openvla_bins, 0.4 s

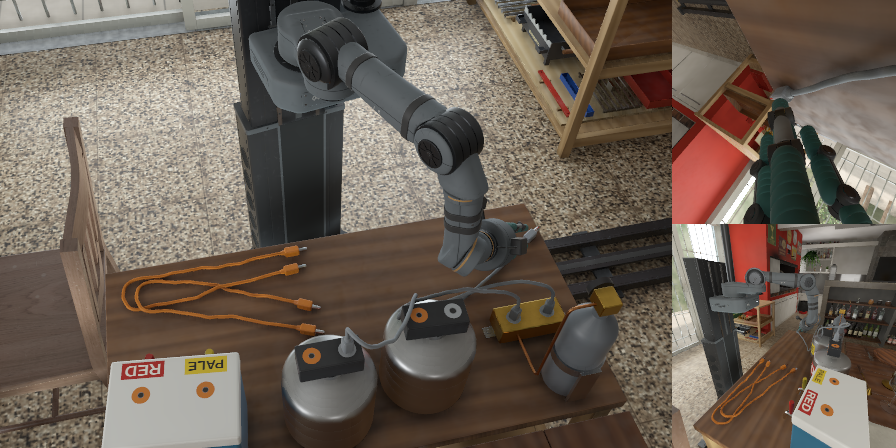R 396 28 1536, 56 -7 83, -42 84 36, 31. Base. Camera 1265, 1 -63 -77

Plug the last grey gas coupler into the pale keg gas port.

138 125 142 128 129 128 62 128 128 128
